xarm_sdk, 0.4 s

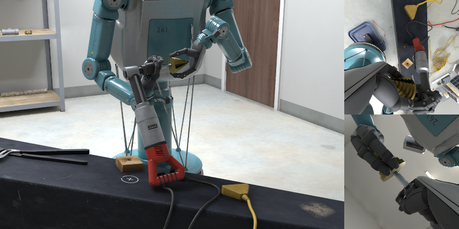R 432 -177 814, 91 -7 41, -41 8 91, 0, tips 15 53 118, 22 54 124, 5 39 117. L 383 -96 796, -6 -99 -12, 8 -13 99, 53, tips 14 -13 124, 20 -81 125, 3 -80 125. Camera 1961 -900 1101, -86 43 -27, 45 89 0
right.set_servo_cartesian([431.9, -176.9, 813.8, 65.7, 2.7, 84.4])
right.set_gripper_position(0)
right.move_thumb(15.4, 52.5, 118.1)
right.move_index(21.6, 54.3, 124.0)
right.move_middle(5.0, 38.8, 117.4)
left.set_servo_cartesian([383.1, -95.9, 795.6, 97.0, 4.8, -3.1])
left.set_gripper_position(467)
left.move_thumb(14.1, -12.8, 124.4)
left.move_index(20.4, -81.2, 125.1)
left.move_middle(3.0, -80.0, 125.1)

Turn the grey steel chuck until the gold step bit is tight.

right.set_servo_cartesian([432.9, -174.7, 815.1, 66.9, 3.3, 83.9])
right.move_thumb(25.3, 88.5, 89.0)
right.move_index(18.6, 22.0, 103.4)
right.move_middle(4.9, 34.7, 114.9)
left.set_servo_cartesian([383.0, -95.1, 798.8, 97.0, 4.8, -3.1])
left.set_gripper_position(332)
left.move_thumb(19.9, -63.7, 106.4)
left.move_index(20.0, -45.7, 115.1)
left.move_middle(4.8, -60.6, 120.1)
